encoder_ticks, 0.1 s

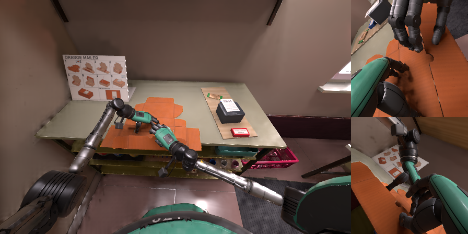R joints 14 32 -56 109 -43 -23 72, 437 48 57, 56 40 -72, 59 41 69, 34, tips 17 27 123, 21 76 125, 4 76 125, -12 77 122, -28 79 109. L joints 37 14 -22 70 59 -83 -70, 521 95 14, 2 -2 -100, -8 100 -2, 96, tips 16 13 123, 21 -106 124, 5 -109 125, -13 -107 122, -28 -104 102. Torso joints 313. Base. Head -7 44. Camera 101 -10 550, 68 -9 -73, -12 -99 1
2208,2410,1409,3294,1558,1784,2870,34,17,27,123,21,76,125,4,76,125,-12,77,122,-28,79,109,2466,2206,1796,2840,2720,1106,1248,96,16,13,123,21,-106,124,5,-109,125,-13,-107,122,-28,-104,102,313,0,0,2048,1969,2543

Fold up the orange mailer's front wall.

2215,2399,1414,3268,1553,1793,2873,52,6,8,124,20,75,125,4,77,125,-12,77,122,-27,79,109,2475,2200,1782,2810,2705,1106,1248,91,20,10,124,21,-106,124,7,-102,128,-13,-107,122,-28,-104,102,312,0,0,2048,1970,2543
